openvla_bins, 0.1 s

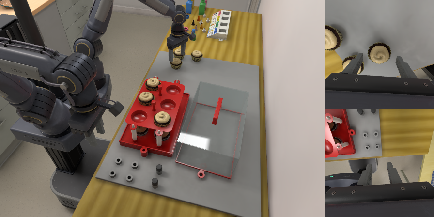R -187 78 668, 0 69 73, -26 70 -67, 36. L 75 -281 1257, 0 70 72, -71 50 -49, 79. Base. Camera 800, 0 -69 -72

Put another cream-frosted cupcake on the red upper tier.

128 128 128 128 128 128 83 128 134 134 128 128 128 183 128 128 128
